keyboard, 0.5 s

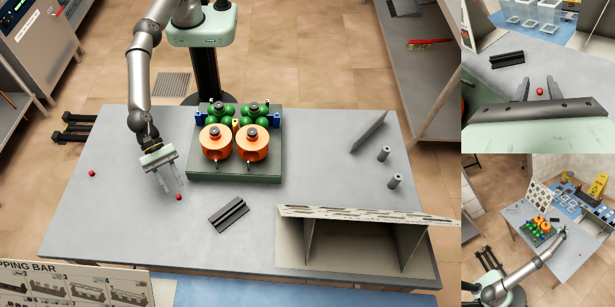R -236 839 471, 42 55 -72, -87 0 -50, 36. Base. Camera 912, -6 82 57, 100 7 0

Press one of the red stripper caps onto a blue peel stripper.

> d1 f23
